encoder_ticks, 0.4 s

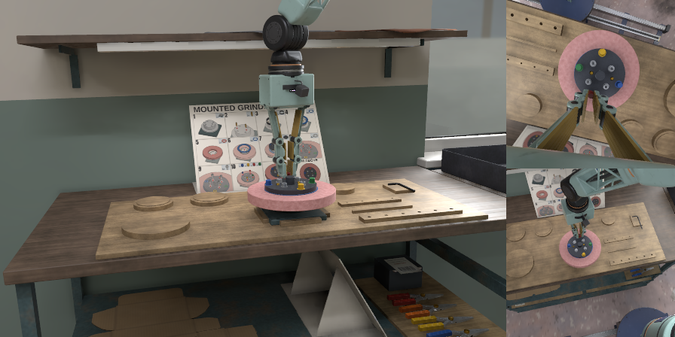R joints -32 31 108 0 41 -154, 639 383 120, 0 0 -100, -12 99 0, 13. Torso joints 25. Base. Camera -510 732 381, 95 -21 -21, -23 -97 -3
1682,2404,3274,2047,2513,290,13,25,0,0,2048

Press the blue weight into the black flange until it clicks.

1682,2407,3276,2047,2508,290,0,25,0,0,2048
